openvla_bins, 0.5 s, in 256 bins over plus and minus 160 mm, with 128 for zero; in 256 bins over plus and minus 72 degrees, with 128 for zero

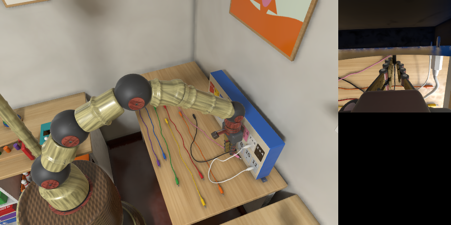R 292 179 1087, 15 66 74, 33 67 -66, 11. Camera 989, -6 -69 -72

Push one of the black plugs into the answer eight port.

136 126 128 128 128 127 0
